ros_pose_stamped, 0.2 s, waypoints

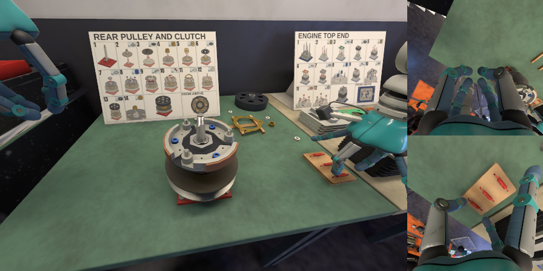R 293 -349 39, -4 0 -100, 1 -100 0, 43, tips 0 -29 123, 94 0 110, 0 28 123, -96 0 108. L 371 181 188, -1 -1 -100, 99 -13 0, 18, tips 0 15 123, 15 0 123, 0 -16 124, -15 0 123. Base. Head -9 38. Camera 161 -14 271, 78 -13 -62, -16 -99 0
right_pose: {position: {x: 0.2932, y: -0.3494, z: 0.0386}, orientation: {x: 1.000, y: 0.004, z: -0.021, w: 0.001}}
right_gripper: {position: 0.0434}
right_thumb: {thumb_x: 0.0000, thumb_y: -0.0286, thumb_z: 0.1232}
right_index: {index_x: 0.0941, index_y: 0.0000, index_z: 0.1105}
right_middle: {middle_x: 0.0000, middle_y: 0.0282, middle_z: 0.1230}
right_ring: {ring_x: -0.0961, ring_y: 0.0000, ring_z: 0.1083}
left_pose: {position: {x: 0.3706, y: 0.1814, z: 0.1877}, orientation: {x: 0.753, y: 0.658, z: -0.004, w: 0.001}}
left_gripper: {position: 0.0181}
left_thumb: {thumb_x: 0.0000, thumb_y: 0.0155, thumb_z: 0.1233}
left_index: {index_x: 0.0151, index_y: 0.0000, index_z: 0.1230}
left_middle: {middle_x: 0.0000, middle_y: -0.0160, middle_z: 0.1237}
left_ring: {ring_x: -0.0154, ring_y: 0.0000, ring_z: 0.1227}
base: {forward: 0.0000, left: 0.0000, turn_left: 0.000}
head: {pan: -0.163, tilt: 0.664}

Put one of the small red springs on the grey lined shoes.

right_pose: {position: {x: 0.2940, y: -0.3489, z: 0.0271}, orientation: {x: 1.000, y: 0.004, z: -0.025, w: 0.000}}
right_gripper: {position: 0.0436}
right_thumb: {thumb_x: 0.0000, thumb_y: -0.0287, thumb_z: 0.1231}
right_index: {index_x: 0.0962, index_y: 0.0000, index_z: 0.1084}
right_middle: {middle_x: 0.0000, middle_y: 0.0280, middle_z: 0.1228}
right_ring: {ring_x: -0.0962, ring_y: 0.0000, ring_z: 0.1083}
left_pose: {position: {x: 0.3710, y: 0.1809, z: 0.1877}, orientation: {x: 0.753, y: 0.658, z: -0.004, w: 0.001}}
left_gripper: {position: 0.0179}
left_thumb: {thumb_x: 0.0000, thumb_y: 0.0148, thumb_z: 0.1233}
left_index: {index_x: 0.0148, index_y: 0.0000, index_z: 0.1238}
left_middle: {middle_x: 0.0000, middle_y: -0.0161, middle_z: 0.1237}
left_ring: {ring_x: -0.0158, ring_y: 0.0000, ring_z: 0.1224}
